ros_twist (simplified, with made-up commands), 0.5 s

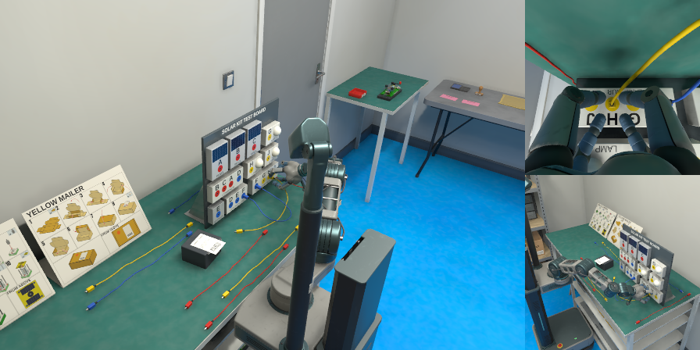R 526 -577 84, 83 2 -56, 38 72 59, 40, tips 0 -28 158, 28 0 158, 0 30 158, -30 0 157. Base. Camera -444 914 1214, 49 -69 -53, -80 -60 4

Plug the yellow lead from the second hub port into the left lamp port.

twist: {linear: {x: -0.077, y: 0.065, z: 0.043}, angular: {x: -0.02, y: 0.22, z: 0.10}}
gripper: {position: 0.040}
thumb: {thumb_x: 0.000, thumb_y: 0.000, thumb_z: 0.000}
index: {index_x: 0.000, index_y: 0.000, index_z: 0.000}
middle: {middle_x: 0.000, middle_y: 0.000, middle_z: 0.000}
ring: {ring_x: 0.000, ring_y: 0.000, ring_z: 0.000}
cmd_vel: {linear: {x: 0.000, y: 0.000}, angular: {z: 0.000}}
